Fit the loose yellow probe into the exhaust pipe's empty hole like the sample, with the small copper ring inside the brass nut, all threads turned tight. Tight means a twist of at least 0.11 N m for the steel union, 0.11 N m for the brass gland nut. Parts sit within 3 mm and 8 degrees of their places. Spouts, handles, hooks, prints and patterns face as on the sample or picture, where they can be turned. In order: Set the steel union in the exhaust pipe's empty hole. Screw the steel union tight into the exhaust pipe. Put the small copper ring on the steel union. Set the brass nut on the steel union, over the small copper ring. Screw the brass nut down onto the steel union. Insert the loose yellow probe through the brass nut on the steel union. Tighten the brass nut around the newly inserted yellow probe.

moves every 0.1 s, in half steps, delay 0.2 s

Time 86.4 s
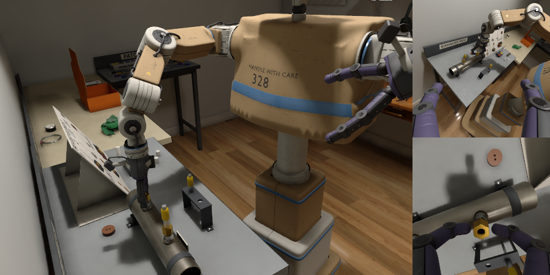C526 R448636431500600500478500597030t500477630i500523630e462542480 L550553379429556542525464590126t500575646i500426647e644542371

R500498504498386499500
R500496504498388499500
R502496505500396500500
R503498504500434500500
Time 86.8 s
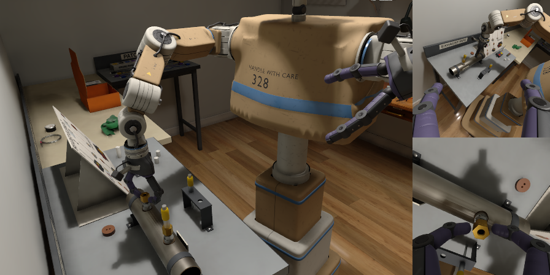C526 R448636431500600500413500549030t500477630i500523630e462542480 L550553379429556542525464590126t500575646i500426647e644542371

R501498503500476500500
hold
hold
R502498505500504500500t500505500i500495500
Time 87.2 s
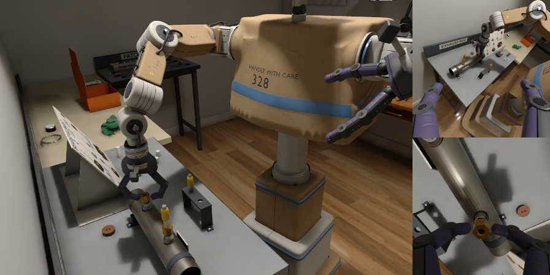C526 R448636431500600500400500501030t500477630i500523630e463539480 L550553379429556542525464590126t500575646i500426647e644542371

R502498505500510500500
R502498505500528500500i500495500
R500498504500548500500t500503500i500495500
R501498503498576499500t500498500i500499500
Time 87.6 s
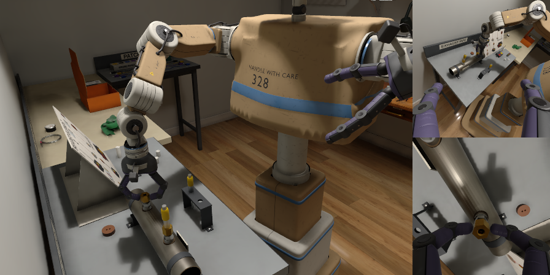C526 R448636431500600500400500504023t500480630i500520630e463539480 L550553379429556543525464590126t500575646i500426647e644542371

R501498503500598500500t500504497i500490495
R502498505500608500500t500511492i500480487
R502496505500610500500t500517490i500475483
R503496504500612500500t500515491i500476484
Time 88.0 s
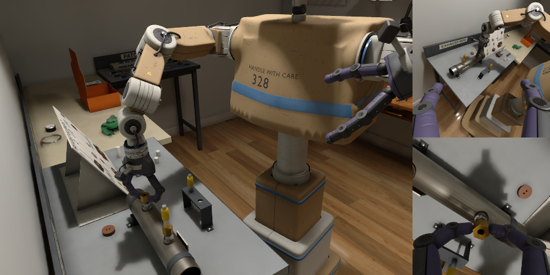C526 R448636431500600500416500554020t500481630i500517630e462542480 L550553379429556542525464590126t500575646i500426647e644542371

R503496504500608500500t500516491i500475484
R504496505500612500500t500515492i500476486
R503496504500610500500t500514492i500478486
R503498504500610500500t500513493i500479487e507508495
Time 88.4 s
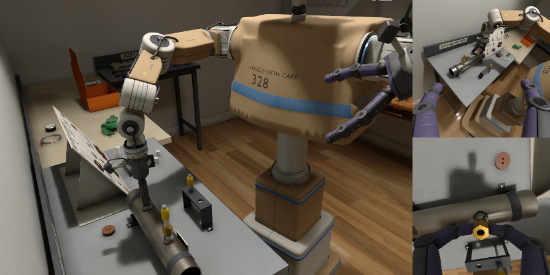C526 R448636431500600500472500596018t500482629i500516630e461547481 L550553379429556542525464590126t500575646i500426647e644542371

R503498504500610500500t500512493i500480488e506498494
R503498504500612500500t500511494i500482489e504498493
R503498504500610500500t500510494i500483490
R503498504500610500500t500509495i500484491e505504496
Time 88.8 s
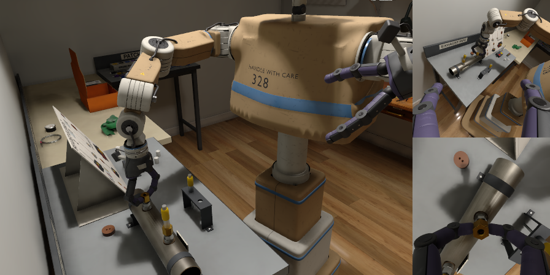C526 R448636431500600500560500580017t500482630i500516630e461548481 L550553379429556542525464590126t500575646i500426647e644542371

R503498504500612500500e505498496
R501498503500610500500
R501498503500612500500e507504495
R501498503500610500500i500485492e506498494
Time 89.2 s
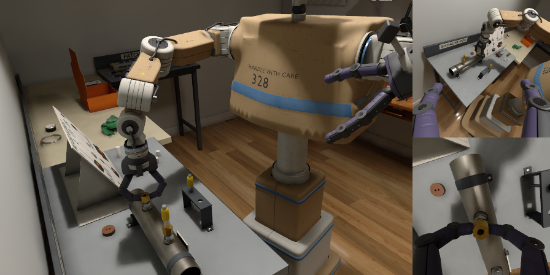C526 R449636431500600500599500511017t500482630i500516630e461548481 L550553379429556543525464590126t500575646i500426647e644542371

R501498503500610500500e506498494
R501498503500614500500
R501498503500612500500e506506494
R500498504500610500500e506500494
